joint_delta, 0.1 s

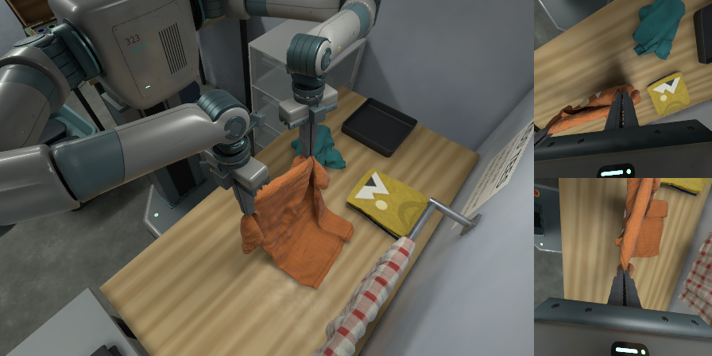R joints 105 34 -100 113 -87 82 -12, 576 -131 1030, 13 0 -99, 99 0 13, 3. L joints 92 30 -82 112 87 -96 64, 575 94 1030, 14 -1 -99, 31 95 3, 3. Torso joints 710. Base. Camera 825 -340 1608, -39 43 -82, 74 67 0

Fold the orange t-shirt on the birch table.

R535499523458520527459502 L541482521457507479571497 B500500500
